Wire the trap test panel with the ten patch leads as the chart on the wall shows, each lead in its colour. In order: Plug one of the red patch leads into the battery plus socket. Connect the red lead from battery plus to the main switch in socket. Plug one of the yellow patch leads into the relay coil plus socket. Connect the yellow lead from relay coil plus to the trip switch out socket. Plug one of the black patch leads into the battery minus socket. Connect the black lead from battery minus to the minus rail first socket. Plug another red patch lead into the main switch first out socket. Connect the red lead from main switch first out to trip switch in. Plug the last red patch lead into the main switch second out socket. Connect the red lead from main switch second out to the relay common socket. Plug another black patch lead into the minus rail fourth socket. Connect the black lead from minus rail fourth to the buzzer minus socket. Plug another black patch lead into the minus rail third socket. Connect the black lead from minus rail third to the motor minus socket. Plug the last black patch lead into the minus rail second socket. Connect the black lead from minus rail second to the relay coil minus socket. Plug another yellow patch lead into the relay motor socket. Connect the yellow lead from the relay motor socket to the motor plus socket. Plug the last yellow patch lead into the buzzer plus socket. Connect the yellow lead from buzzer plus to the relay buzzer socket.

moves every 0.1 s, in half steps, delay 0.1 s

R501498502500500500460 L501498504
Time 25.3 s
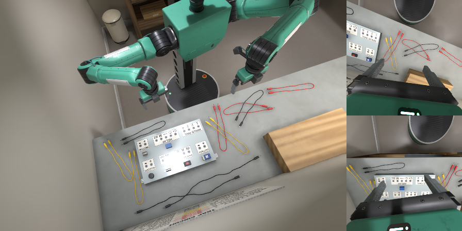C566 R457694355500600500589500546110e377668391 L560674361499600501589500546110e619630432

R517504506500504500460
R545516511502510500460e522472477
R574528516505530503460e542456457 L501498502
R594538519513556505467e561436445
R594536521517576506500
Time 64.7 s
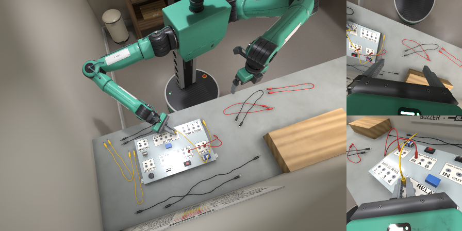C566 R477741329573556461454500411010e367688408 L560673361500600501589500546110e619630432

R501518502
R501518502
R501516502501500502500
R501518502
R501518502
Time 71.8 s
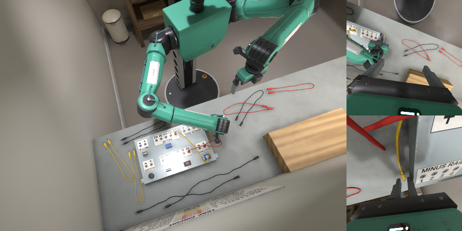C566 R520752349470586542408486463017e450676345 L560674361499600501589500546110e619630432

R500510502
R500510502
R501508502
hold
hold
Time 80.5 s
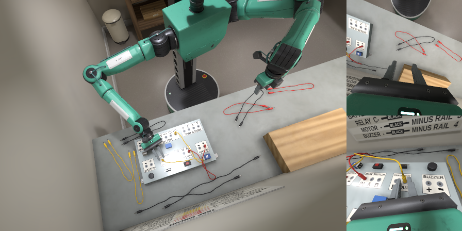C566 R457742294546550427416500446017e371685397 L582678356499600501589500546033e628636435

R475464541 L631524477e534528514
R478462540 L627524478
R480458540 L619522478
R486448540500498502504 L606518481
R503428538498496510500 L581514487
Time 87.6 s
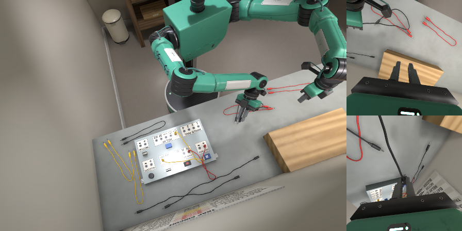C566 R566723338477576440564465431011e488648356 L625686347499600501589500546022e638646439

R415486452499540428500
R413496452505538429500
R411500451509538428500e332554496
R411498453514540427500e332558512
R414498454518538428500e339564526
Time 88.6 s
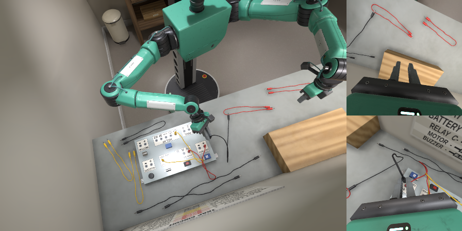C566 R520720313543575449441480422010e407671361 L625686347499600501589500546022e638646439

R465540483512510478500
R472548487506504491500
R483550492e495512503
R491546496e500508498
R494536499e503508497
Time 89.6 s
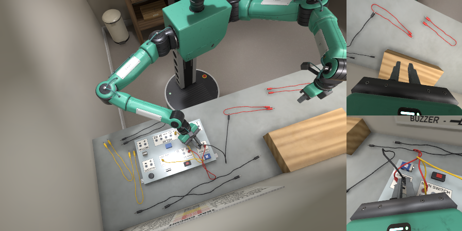C566 R510737307552571452432500426010e397680367 L625686347499600501589500546022e638646439

hold
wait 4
R503498505
hold
hold
R501496502
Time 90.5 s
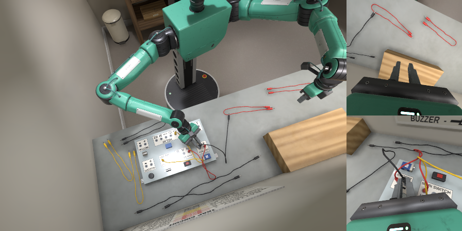C566 R511737308552571452432500426010e397680367 L625686347499600501589500546022e638646439

hold
R501498502
R501508502498500500500
R499518504
R499522504
R501520502
R501518502
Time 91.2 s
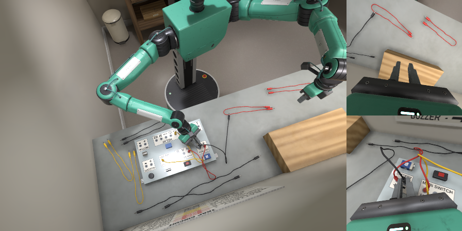C566 R510741308552570452432500426010e397682367 L625686347499600501589500546022e638646439

R501518502
R501522502
R501520502
R501520502
R501522502
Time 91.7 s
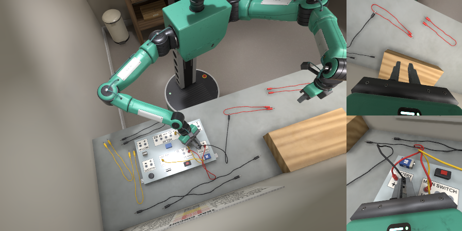C566 R510744308552570451432499426010e397683366 L625686347499600501589500546022e638646439

R501522502
hold
hold
R501504502
R501496502
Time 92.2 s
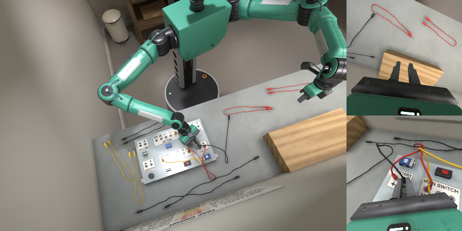C566 R510745308553569451432499426010e397684366 L625686347499600501589500546022e638646439

R501494502
hold
hold
hold
hold
R501494502498500500510
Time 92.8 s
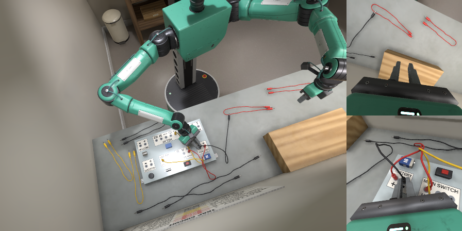C566 R510745308552571452432500426010e398684366 L625686347499600501589500546022e638646439

R501494502498500500507
R499496504
R494492509
R488482514
R481468520e485486513 Le495504495
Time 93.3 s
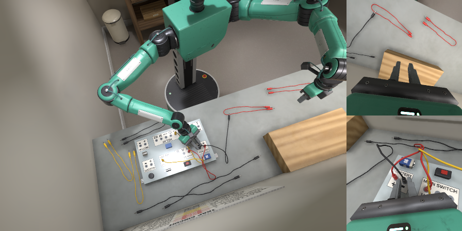C566 R510744308552570451432499426017e397683367 L625686347499600501589500546022e638646439

R478458523
R477454525
R480450524502500500500
R486432523506502501500
R497418528513502499504
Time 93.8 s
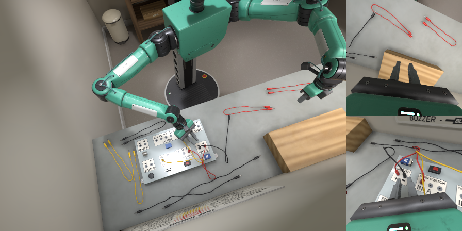C566 R505735313552570451432499427017e390681373 L625686347499600501589500546022e638646439

R524430537535508498500
R555452546560514498500e555462452
R575472553574518502500e580462435
R582486559575522504500e592468434
R583494564574524510500e604472435
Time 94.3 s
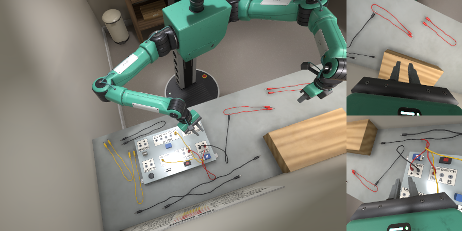C566 R513719323549584477426527439021e398673366 L625686347499600501589500546022e638646439

R583496564572524516500e609474440
R583498564571524521500
R583498564570524527500
R583498564567524531500
R580500561564522534500
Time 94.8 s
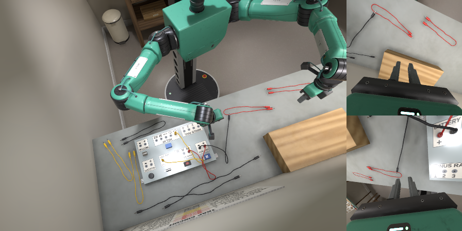C566 R535719339535590526410540483021e427667351 L625686347499600501589500546022e638646439

R572510559562520540500
R567522554556518542500
R561544546544514538500
R549560535529510526500
R532572522515504514500
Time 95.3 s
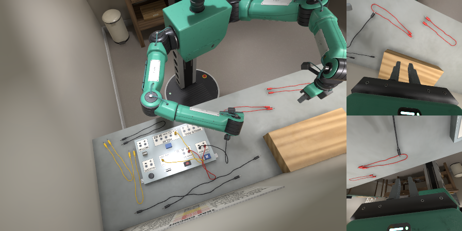C566 R554724353514574566401507514021e458672345 L625686347499600501589500546022e638646439

R518570513
R508558508e520524501
R505542505e512518501
R501520502
hold
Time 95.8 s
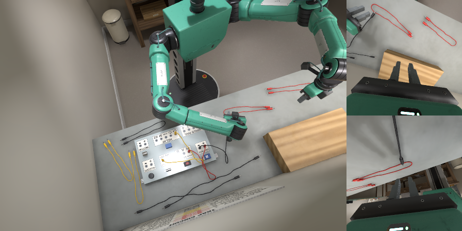C566 R560740356511570571401499516021e467681345 L625686347499600501589500546022e638646439

hold
hold
R500498502
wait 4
R498498501
hold
R498498501
hold
hold
R498522501498502500500
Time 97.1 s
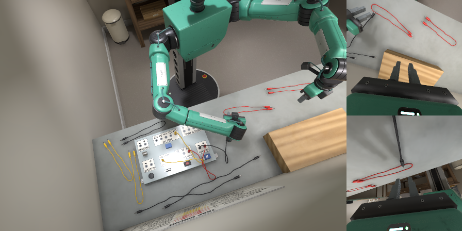C566 R559741356511570570401500516021e467682345 L625686347499600501589500546022e638645439

R496542501
R496552501498502500500
R498546501
R498536501500502500500
R500526502
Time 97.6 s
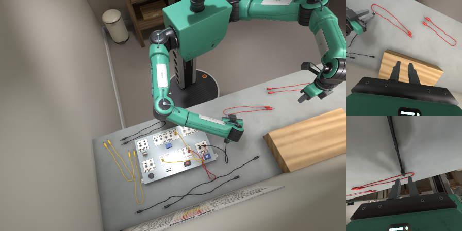C566 R559751356512571570401500517021e466686345 L625686347499600501589500546022e638645439

R500518502
R500512502
hold
hold
R498500501500500500478
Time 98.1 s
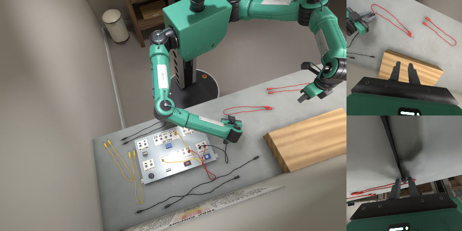C566 R559756356513571570402500518022e467689345 L625686347499600501589500546022e638645439

hold
hold
hold
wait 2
R496474501
R492444500498500500500
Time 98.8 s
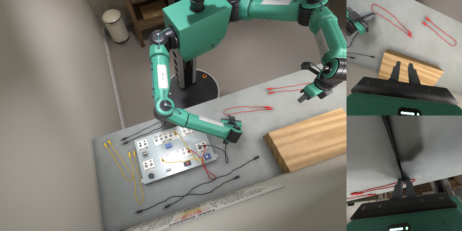C566 R558755356512570570402500518010e467689345 L625686347499600501589500546022e638645439

R488410499497500497500
R485394501496496493500
R483396496484486473500e454450501
R477412492471476452500e427458505
R467428490459470441500
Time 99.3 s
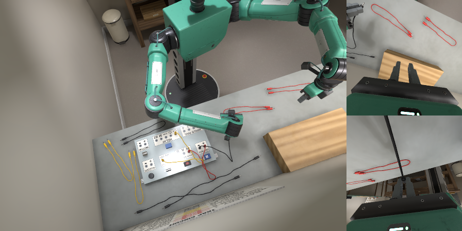C566 R555732355518575564402515511010e458678345 L625686347499600501589500546022e638646439

R458438486453468441500
R447452483450466444500
R439466481445464447500
R433480479442464453500
R427486478437462456500
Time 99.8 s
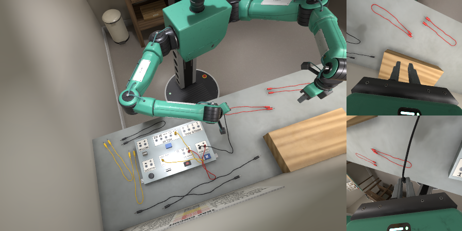C566 R542719350544582536425556464010e430674349 L625686347499600501589500546022e638646439

R425494478433462461500
R425500478430464466500e393516558
R429508479429466472500
R433514479430466477500
R441522481432470483500
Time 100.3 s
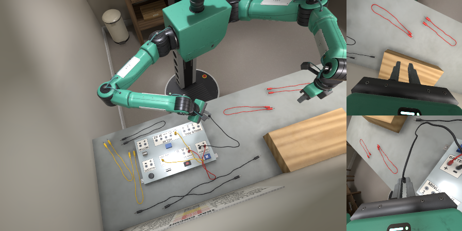C566 R524719344561579506459538417010e401679364 L625686347499600501589500546022e638646439

R450530484441476490500
R461542490462486495500
R472548495482494498500
R484550498
R492546500
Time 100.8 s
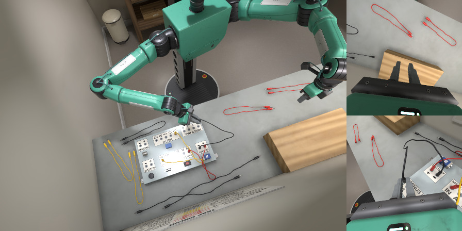C566 R511730340569570485478500402010e386684377 L625686347499600501589500546022e638646439

R496536501
R498524501
R500510502
R500502502
hold
